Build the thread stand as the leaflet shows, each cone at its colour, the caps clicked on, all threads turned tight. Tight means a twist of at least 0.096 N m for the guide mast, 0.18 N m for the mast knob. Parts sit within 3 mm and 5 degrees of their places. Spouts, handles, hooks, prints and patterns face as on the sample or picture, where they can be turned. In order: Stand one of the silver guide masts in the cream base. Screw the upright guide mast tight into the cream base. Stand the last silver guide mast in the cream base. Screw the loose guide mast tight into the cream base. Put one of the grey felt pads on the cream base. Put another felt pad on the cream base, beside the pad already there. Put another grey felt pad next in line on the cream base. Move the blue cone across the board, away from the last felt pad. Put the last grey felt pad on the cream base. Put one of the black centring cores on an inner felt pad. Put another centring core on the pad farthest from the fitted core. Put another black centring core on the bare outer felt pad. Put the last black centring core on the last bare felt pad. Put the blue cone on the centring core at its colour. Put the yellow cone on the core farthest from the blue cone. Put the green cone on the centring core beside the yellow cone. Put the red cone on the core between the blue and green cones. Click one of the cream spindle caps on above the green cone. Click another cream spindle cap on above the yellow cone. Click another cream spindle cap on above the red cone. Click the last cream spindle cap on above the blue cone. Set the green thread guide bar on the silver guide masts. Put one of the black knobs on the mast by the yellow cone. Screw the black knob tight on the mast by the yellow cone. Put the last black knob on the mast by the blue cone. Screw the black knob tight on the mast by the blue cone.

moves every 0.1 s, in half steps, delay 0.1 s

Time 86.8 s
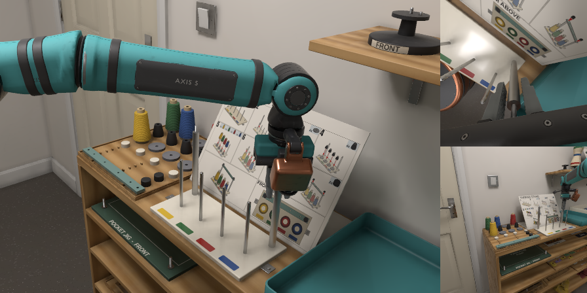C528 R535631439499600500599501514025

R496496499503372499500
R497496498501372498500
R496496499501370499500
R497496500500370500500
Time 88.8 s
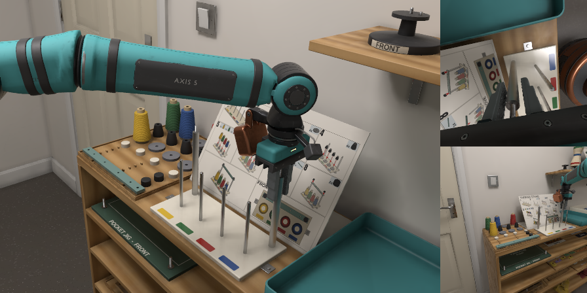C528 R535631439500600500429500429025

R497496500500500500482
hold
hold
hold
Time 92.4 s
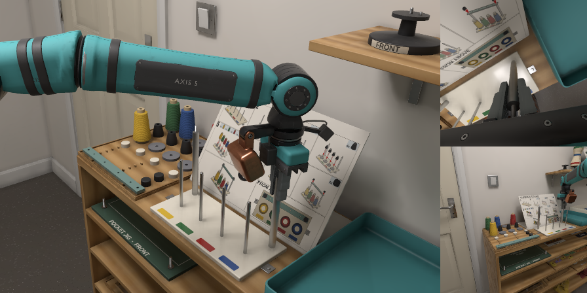C528 R535632439500600500541500409015

R498496499500500500500
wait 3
R496496498500500500510
hold
hold
R497498501
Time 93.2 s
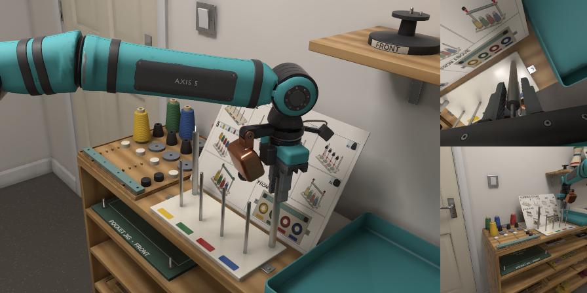C528 R535632439500600500540500409025

R497498501500482500500
R498498499500442500500
R496496498500404500500
R497496498500380500500
R497496500500372500500
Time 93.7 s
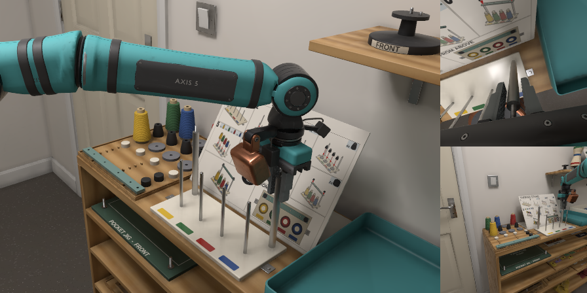C528 R535632439500600500564500423025

R497496500500370500500
R497498499500370500500
R498496499502372499500
R498496498502372500500
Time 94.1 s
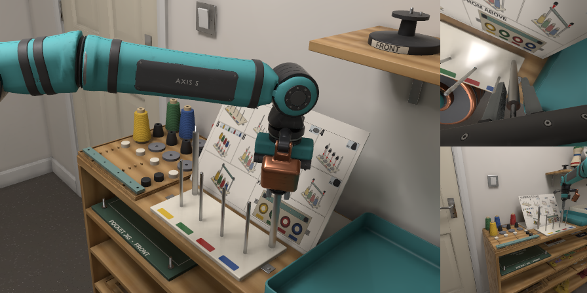C528 R535632439499600500600501490025

R498496500500372500500
R496498499501370498500
R496498500501370498500
R496496499501370498500
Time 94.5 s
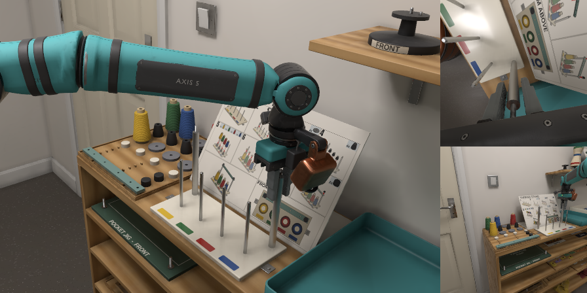C528 R535632439499600500577501563025

R497496500500372500500
R498496501500372500500
R498498499500372500500
R498498498502370500500
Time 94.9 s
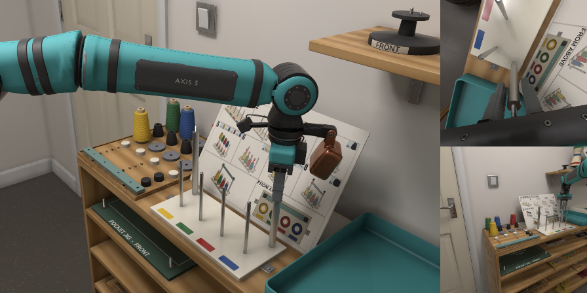C528 R535631439499600500510500599025

R498498498502370500500
R498496499502370501500
R498496499500372500500
R497496500500372500500
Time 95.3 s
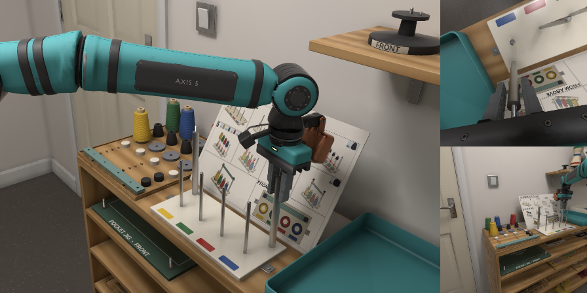C528 R535632439499600500437500577025

R497496500502372499500
R497498499502370499500
R497498499502370499500
R498498498500370500500
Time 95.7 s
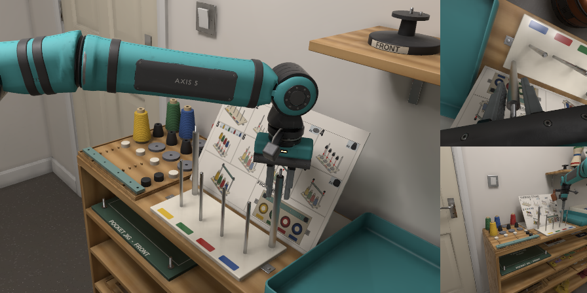C528 R535632439500600500401500510025

R498496500500372500500
R498496499500388500500
R497496501500428500500
hold
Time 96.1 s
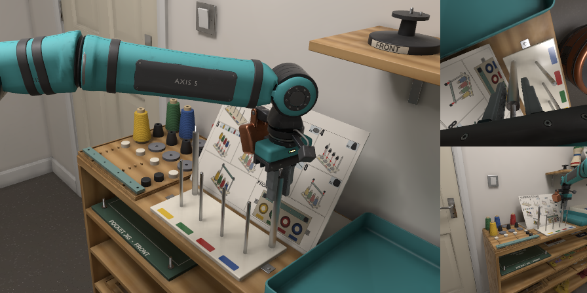C528 R535632439500600500421500438025

R497498500500492500500
R497498500500498500482
hold
hold
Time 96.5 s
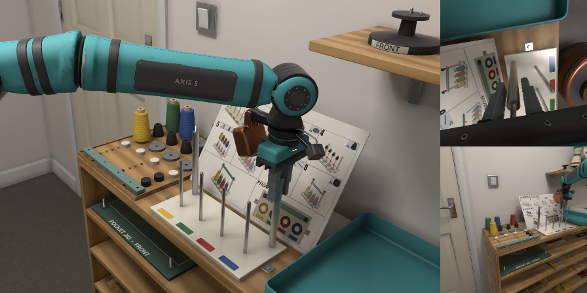C528 R535632439500600500431500428017

hold
R497496497500518500500
R497496497500558500500
R497496497500596500500
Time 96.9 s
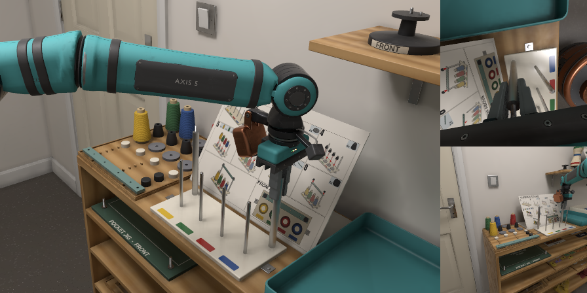C528 R535632439500600500430500429015

R496496499499620502500
R497496498499628502500
R496496499500630500500
R496496499500630500500
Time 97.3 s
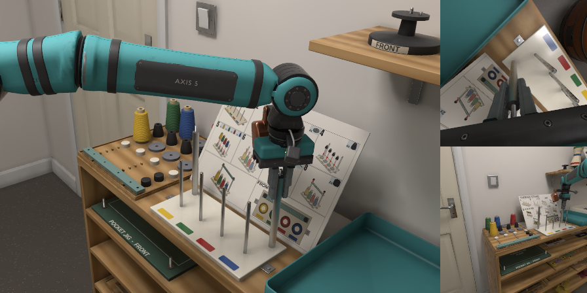C528 R535632439500600500401500485015

R496496498498630500500
R498496499498630500500
R497496499498630501500
R496496498498630501500
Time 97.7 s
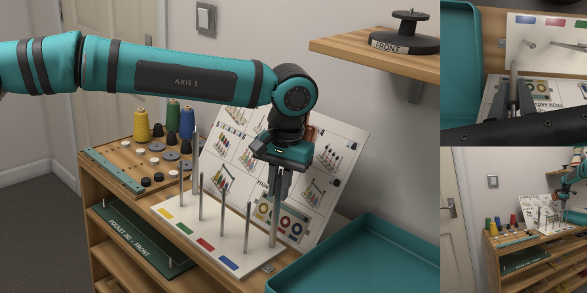C528 R535632439500600500419500559015

R496496499499628501500
R497496498499628502500
R496496499499628502500
R496496499500630502500
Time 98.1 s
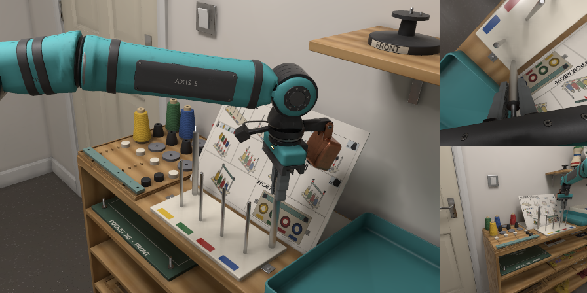C528 R535632439500600500485500599015

R496496498500630502500
R496496499500630502500
R496496500499630503500
R497496500498630501500
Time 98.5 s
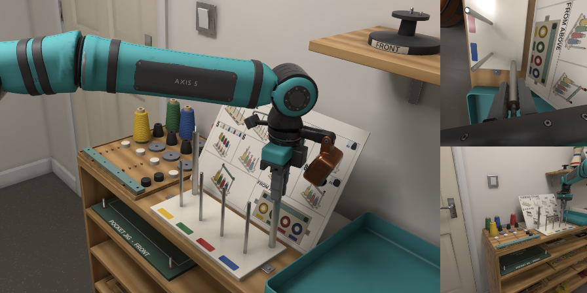C528 R535632439500600500559500581015

R496496499499628501500
R496496500500628500500
R496496499500628500500
R496496499500630502500
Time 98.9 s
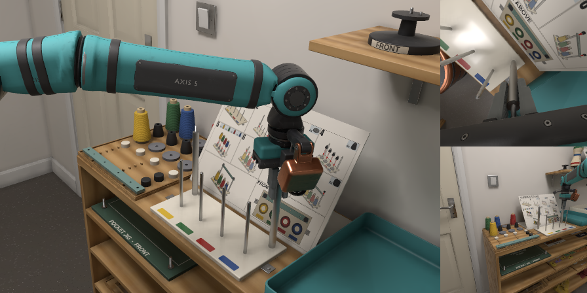C528 R535632439500600500599500515015

R496496498500630502500
R498496499500630500500
R497496499500630500500
R497496500500614500500
